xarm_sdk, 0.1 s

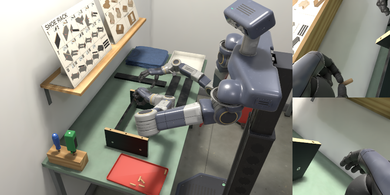R 564 -331 114, 46 36 -81, 75 33 57, 80, tips 15 -1 124, 21 94 125, 4 95 125, -13 95 122, -28 96 107. L 541 -38 202, 73 4 -68, -54 64 -54, 0, tips 18 -36 106, 19 -53 108, 7 -45 63, -10 -43 56, -22 -41 51. Base. Camera 153 1005 1093, 23 -75 -62, -96 -30 0
right.set_servo_cartesian([563.6, -330.8, 113.5, 144.6, -6.8, 118.4])
right.set_gripper_position(711)
right.move_thumb(15.3, -0.7, 124.1)
right.move_index(20.7, 94.5, 125.4)
right.move_middle(4.1, 94.7, 125.2)
right.move_ring(-12.6, 95.3, 121.9)
right.move_little(-27.5, 96.0, 106.6)
left.set_servo_cartesian([541.0, -38.3, 202.4, -141.5, 29.3, -118.7])
left.set_gripper_position(0)
left.move_thumb(17.7, -35.8, 106.3)
left.move_index(18.9, -53.5, 107.8)
left.move_middle(6.6, -44.8, 63.3)
left.move_ring(-10.1, -43.1, 56.1)
left.move_little(-21.6, -41.4, 50.9)
base.move(0.0, 0.0, 0.0)

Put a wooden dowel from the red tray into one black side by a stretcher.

right.set_servo_cartesian([563.6, -330.6, 113.6, 144.7, -6.8, 118.4])
right.set_gripper_position(712)
right.move_thumb(15.3, -0.5, 124.1)
right.move_middle(4.1, 93.9, 125.2)
right.move_ring(-12.6, 95.1, 122.0)
right.move_little(-27.4, 96.2, 106.9)
left.set_servo_cartesian([548.3, -60.6, 202.4, -141.7, 36.0, -125.4])
left.set_gripper_position(1)
left.move_thumb(17.7, -39.1, 105.0)
left.move_index(19.8, -48.8, 104.9)
left.move_middle(6.6, -44.8, 63.5)
left.move_ring(-10.4, -42.9, 55.7)
left.move_little(-21.0, -40.9, 51.6)
base.move(0.1, 0.1, 0.0)
